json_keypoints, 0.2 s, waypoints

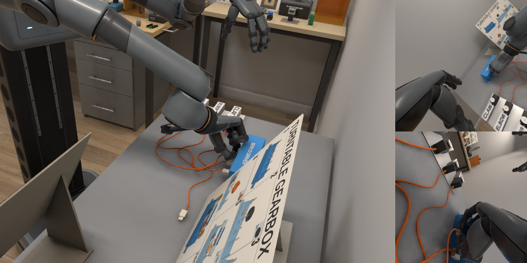R 658 182 30, 54 23 -81, -22 97 13, 1, tips 15 33 108, 25 55 110, 6 45 63, -13 42 56. L 490 354 246, 0 0 -100, -100 0 0, 96, tips 17 13 122, 29 -106 123, 6 -107 125, -18 -107 121. Base. Camera 1064 -431 564, -56 62 -55, 71 70 8
{"right": {"points": [593.7, 153.6, 127.8, 660.2, 171.6, 29.0, 655.6, 191.5, 31.7], "thumb": [15.4, 32.8, 108.2], "index": [24.6, 55.0, 110.2], "middle": [5.6, 44.8, 63.3], "ring": [-13.5, 42.1, 56.3]}, "left": {"points": [489.9, 353.5, 366.3, 432.0, 353.6, 246.2, 548.0, 353.6, 246.3], "thumb": [16.9, 12.7, 121.9], "index": [29.1, -106.0, 123.5], "middle": [5.6, -106.9, 124.6], "ring": [-18.0, -107.0, 121.0]}, "base": [0.0, 0.0, 0.000]}

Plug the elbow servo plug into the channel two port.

{"right": {"points": [601.0, 154.9, 127.3, 668.1, 172.8, 29.0, 663.7, 192.2, 31.6], "thumb": [20.5, 55.8, 95.1], "index": [22.7, 34.3, 94.7], "middle": [5.6, 44.8, 63.2], "ring": [-13.3, 41.7, 57.1]}, "left": {"points": [492.1, 354.7, 364.9, 434.0, 354.6, 244.9, 550.0, 354.6, 244.8]}}
